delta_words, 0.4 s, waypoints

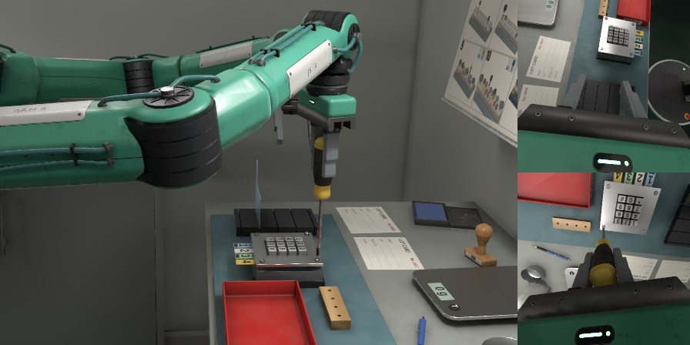R 113 339 1083, 1 100 0, -37 1 93, 29. L 83 362 1343, 6 71 -70, -100 0 -8, 52. Base. Camera 559, 1 31 95, 100 -3 0

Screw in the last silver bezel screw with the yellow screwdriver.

R left 1 down 8 ccw 25 close 10 L right 0 B500500500
